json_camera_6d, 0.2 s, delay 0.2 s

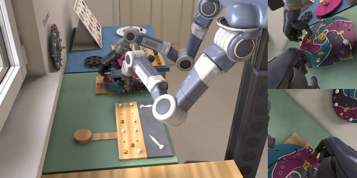R -122 -64 1482, 1 85 52, -98 12 -18, 12, tips 17 28 106, 17 66 107, 7 44 73, -10 41 65, -22 40 58. L -43 1 1363, 0 85 52, 56 43 -70, 12, tips 17 -28 106, 17 -66 108, 7 -43 74, -10 -40 65, -21 -39 59. Base. Camera 760, -1 -85 -52
{"right": {"position": [-0.122, -0.064, 1.482], "rotation": [0.212, 0.509, -0.834, -0.977, 0.118, -0.176], "gripper": 0.012, "thumb": [0.017, 0.028, 0.106], "index": [0.017, 0.066, 0.107], "middle": [0.007, 0.044, 0.073], "ring": [-0.010, 0.041, 0.065], "little": [-0.022, 0.040, 0.058]}, "left": {"position": [-0.043, 0.001, 1.363], "rotation": [0.826, -0.298, 0.479, 0.564, 0.431, -0.705], "gripper": 0.012, "thumb": [0.017, -0.028, 0.106], "index": [0.017, -0.066, 0.108], "middle": [0.007, -0.043, 0.074], "ring": [-0.010, -0.040, 0.065], "little": [-0.021, -0.039, 0.059]}, "base": [0.000, 0.000, 0.000]}

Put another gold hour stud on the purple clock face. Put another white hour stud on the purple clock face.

{"right": {"position": [-0.103, -0.013, 1.394], "rotation": [0.413, 0.475, -0.777, -0.911, 0.224, -0.347], "gripper": 0.012, "thumb": [0.017, 0.028, 0.106], "index": [0.018, 0.066, 0.107], "middle": [0.007, 0.044, 0.074], "ring": [-0.010, 0.040, 0.066], "little": [-0.021, 0.039, 0.059]}, "left": {"position": [-0.041, 0.048, 1.277], "rotation": [0.766, -0.339, 0.546, 0.643, 0.395, -0.657], "gripper": 0.013, "thumb": [0.017, -0.027, 0.106], "index": [0.017, -0.066, 0.108], "middle": [0.007, -0.043, 0.073], "ring": [-0.010, -0.040, 0.065], "little": [-0.021, -0.039, 0.060]}, "base": [0.000, 0.000, 0.000]}
